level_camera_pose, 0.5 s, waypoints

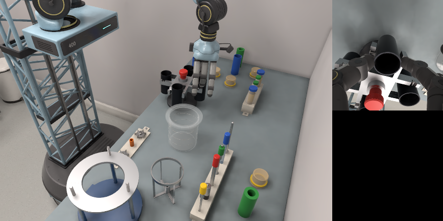R 149 596 906, -3 100 -1, -9 -1 -100, 41, tips 0 -33 176, 30 94 176, 0 31 178, -30 96 176. Base. Camera 746, 0 65 76, 100 0 0
R537649477497600499491499400041t500500500i500500500m500500500r500500500 B500500500

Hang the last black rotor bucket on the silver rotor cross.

R537649477497600499491499400027t500510498m500486496
